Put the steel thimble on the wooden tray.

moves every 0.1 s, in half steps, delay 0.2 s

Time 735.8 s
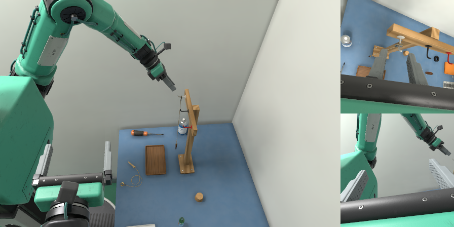C548 R453605321484507598598509515110e451686233 L509666435563575480511466407036e438556393

L508510493503502506500
L518520489505504512500
L524530486507506516500
L527536485509508517500
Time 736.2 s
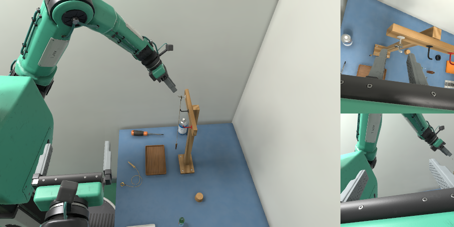C548 R453605321484507598598509515110e451686233 L512670433558579481511469405036e441559391

L524534486509506517500
L518528492506504510500
L512522495503502504497e526530487
L505514498
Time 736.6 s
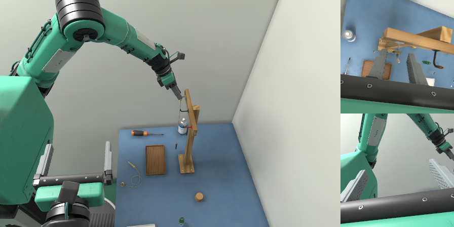C548 R454605321484507598598509515110e451686233 L517676431549585483510475404036e447565386

L503508499500500500497
L500504500
L499500502500500500497
hold
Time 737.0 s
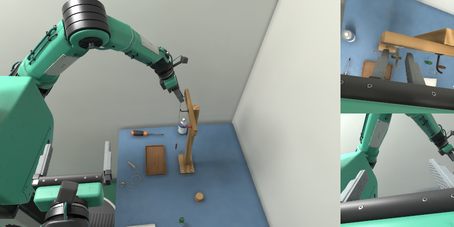C548 R453605321484507598598509515110e451686233 L518679430548586483510475404027e449568385

L497498501500500500497
hold
L497498501500500500497
hold
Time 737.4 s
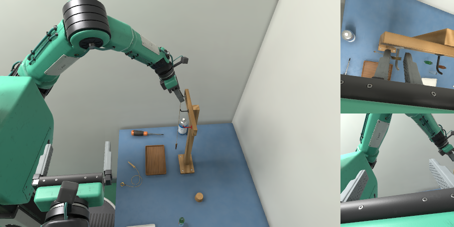C548 R453605321484507598598509515110e451686233 L518679430548586483510476403021e449568385

L496498503500500500497
hold
L497500501500500500497
hold
